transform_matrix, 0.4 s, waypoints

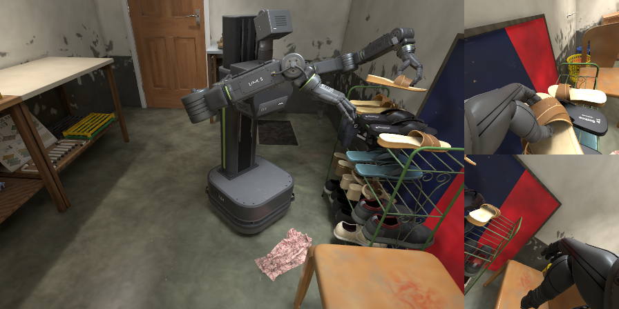R 539 -198 864, 26 14 -95, 87 40 30, 76, tips 12 -5 104, 17 83 105, 4 84 105, -11 84 103, -23 82 89. L 524 348 880, -1 -41 -91, -100 -4 3, 30, tips 13 -19 104, 17 -64 105, 3 -58 104, -10 -59 102, -23 -69 91. Base. Camera 868 -866 1166, -65 54 -53, 64 77 1
right matrix: -0.428 0.866 0.260 0.539 0.904 0.403 0.144 -0.198 0.020 0.296 -0.955 0.864; gripper: 0.076; thumb: 0.012 -0.005 0.104; index: 0.017 0.083 0.105; middle: 0.004 0.084 0.105; ring: -0.011 0.084 0.103; little: -0.023 0.082 0.089
left matrix: 0.051 -0.999 -0.008 0.524 -0.911 -0.043 -0.411 0.348 0.410 0.028 -0.912 0.880; gripper: 0.030; thumb: 0.013 -0.019 0.104; index: 0.017 -0.064 0.105; middle: 0.003 -0.058 0.104; ring: -0.010 -0.059 0.102; little: -0.023 -0.069 0.091
base: 0.000 0.000 0.000

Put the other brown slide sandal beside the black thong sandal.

right matrix: -0.428 0.866 0.260 0.539 0.904 0.404 0.143 -0.199 0.018 0.296 -0.955 0.865; thumb: 0.012 -0.006 0.104; middle: 0.004 0.083 0.105; ring: -0.010 0.083 0.102; little: -0.023 0.084 0.088
left matrix: 0.052 -0.999 -0.008 0.524 -0.910 -0.044 -0.412 0.347 0.411 0.029 -0.911 0.881; gripper: 0.015; thumb: 0.013 -0.027 0.103; index: 0.017 -0.060 0.104; ring: -0.010 -0.056 0.101; little: -0.023 -0.066 0.091
base: 0.003 -0.037 -0.111
